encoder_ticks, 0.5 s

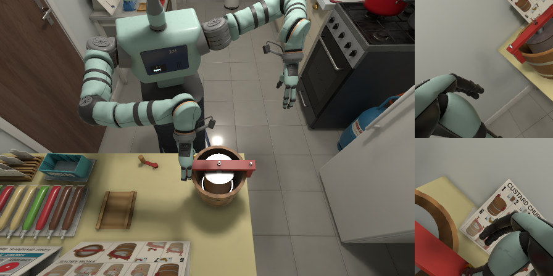R joints 97 28 -64 82 95 -124 132, 588 -5 1015, 0 0 -100, 93 -36 0, 48, tips 13 9 104, 18 69 105, 4 70 106. L joints 108 115 -84 123 117 -71 44, 438 370 1096, 1 0 -100, -98 17 -1, 81, tips 13 10 103, 18 -89 104, 3 -90 105. Torso joints 214. Base. Camera 856 -7 1608, -52 12 -84, 26 97 -2
3152,2363,1316,2978,3130,641,3548,48,13,9,104,18,69,105,4,70,106,3275,3355,1096,3444,3383,1242,2547,81,13,10,103,18,-89,104,3,-90,105,214,0,0,2048

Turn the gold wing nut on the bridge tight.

3117,2380,1358,2954,3042,739,3360,47,13,10,104,17,70,105,4,70,106,3275,3354,1097,3444,3382,1242,2549,81,13,10,103,18,-89,104,3,-90,105,214,0,0,2048
